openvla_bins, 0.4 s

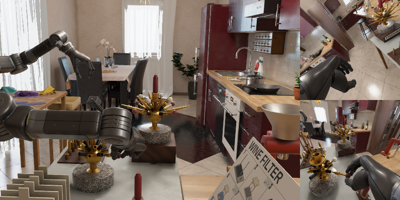R -91 157 908, -38 69 62, 67 -26 70, 11, tips 14 33 124, 24 59 125, 6 58 125, -10 42 59, -21 41 53. L -335 -121 1583, 7 98 21, -99 9 -7, 26, tips 15 -26 125, 21 -67 125, 4 -67 125, -12 -67 122, -28 -70 109. Base. Camera 1391, 2 -98 -20

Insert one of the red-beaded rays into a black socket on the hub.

124 128 132 128 123 130 0 128 128 128 128 128 128 128 128 128 128 128 128 128 128 128 128 128 128 128 128 128 68 128 128 128 128 128 128 128 128 128 128 128 128 128 128 128 128 128 128
